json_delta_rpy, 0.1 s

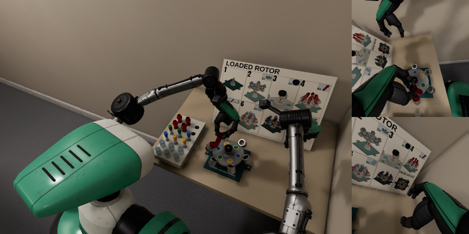R 647 -354 146, 0 -1 -100, 98 -20 0, 59, tips 15 10 124, 24 83 126, 6 84 125, -10 40 66, -21 39 59. L 540 -136 137, -40 14 -91, -49 80 34, 9, tips 15 -35 124, 24 -59 125, 6 -60 124, -10 -42 56, -22 -41 51. Base. Camera 85 -391 806, 47 49 -73, 62 -78 -12

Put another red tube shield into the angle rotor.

{"left": {"position": {"x": -6.2, "y": -4.5, "z": -7.5}, "rotation": {"roll": 0.1, "pitch": 1.5, "yaw": -1.1}, "grip": 0.00}}
